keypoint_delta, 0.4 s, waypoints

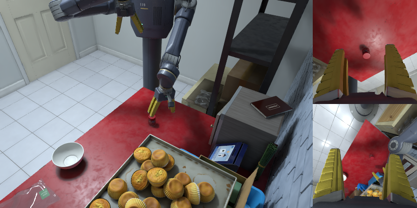R -137 489 1197, 12 99 4, 99 -12 -9, 110. L 49 774 841, -9 100 0, -92 -8 -39, 96. Camera 956, 2 65 76, 100 -3 0

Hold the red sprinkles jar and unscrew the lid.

R465605413606500548527463484 L486513514516503569492497433
